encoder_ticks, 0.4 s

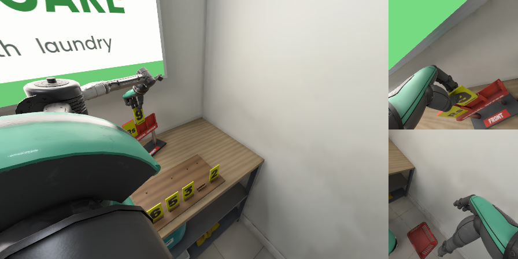R joints 72 108 -17 135 118 -89 30, 249 -292 579, 0 0 -100, 99 17 0, 96, tips 15 -12 123, 21 106 124, 4 106 125, -13 107 122, -28 104 102. L joints 72 90 -79 67 50 -82 88, 306 784 311, -6 8 -99, 27 -96 -10, 0, tips 15 -37 123, 24 -52 125, 7 -51 125, -10 -41 58, -21 -40 52. Torso joints 431. Base. Head 48 36. Camera 60 65 686, 54 60 -59, 74 -67 0
2862,3277,1852,3585,3393,1036,2385,96,15,-12,123,21,106,124,4,106,125,-13,107,122,-28,104,102,2862,3067,1155,2815,2613,1110,3055,0,15,-37,123,24,-52,125,7,-51,125,-10,-41,58,-21,-40,52,431,0,0,2048,2593,2457

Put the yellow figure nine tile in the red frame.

2862,3277,1852,3585,3393,1036,2385,96,15,-12,123,21,106,124,4,106,125,-13,107,122,-28,104,102,2831,3054,1135,2799,2625,1148,3082,0,15,-47,120,23,-47,123,6,-45,122,-10,-41,58,-21,-40,52,431,0,0,2048,2592,2455
